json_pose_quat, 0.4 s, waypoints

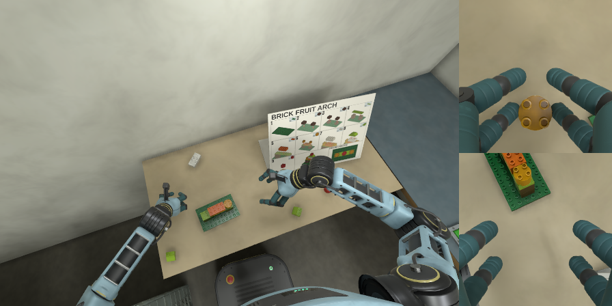R 403 -89 950, 15 55 -82, 97 -25 0, 63, tips 19 -40 131, 19 40 131, -19 40 131, -19 -40 131. L 483 244 848, 51 -14 -85, -27 -96 0, 16, tips 19 17 130, 19 -16 130, -19 -22 132, -19 22 132. Base. Camera 205 72 1708, 44 -8 -89, -24 -97 -3
{"right": {"position": [0.403, -0.089, 0.950], "rotation": [0.184, -0.755, -0.582, -0.238], "gripper": 0.063, "thumb": [0.019, -0.040, 0.131], "index": [0.019, 0.040, 0.131], "middle": [-0.019, 0.040, 0.131], "ring": [-0.019, -0.040, 0.131]}, "left": {"position": [0.483, 0.244, 0.848], "rotation": [0.036, 0.952, -0.131, 0.273], "gripper": 0.016, "thumb": [0.019, 0.017, 0.130], "index": [0.019, -0.016, 0.130], "middle": [-0.019, -0.022, 0.132], "ring": [-0.019, 0.022, 0.132]}, "base": [0.000, 0.000, 0.000]}

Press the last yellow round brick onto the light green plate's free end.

{"right": {"gripper": 0.064, "index": [0.019, 0.041, 0.131], "middle": [-0.019, 0.039, 0.131]}, "left": {"position": [0.459, 0.211, 0.863], "rotation": [0.085, 0.915, -0.293, 0.265], "gripper": 0.020, "thumb": [0.019, 0.018, 0.131], "index": [0.019, -0.018, 0.131], "middle": [-0.019, -0.014, 0.131], "ring": [-0.019, 0.014, 0.131]}}
